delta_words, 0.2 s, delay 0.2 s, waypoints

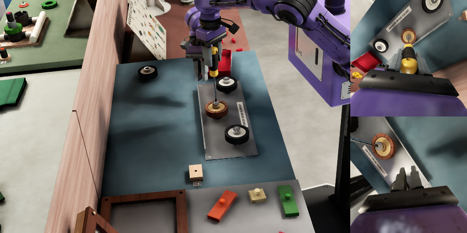R -9 1018 1694, -2 94 -35, -91 13 40, 16. L 34 885 1579, -1 100 0, -72 -1 -70, 35. Base. Camera 1123, -6 57 82, 99 10 0

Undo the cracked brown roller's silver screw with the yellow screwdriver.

R right 0 L up 6 cw 37 close 10 B501500500
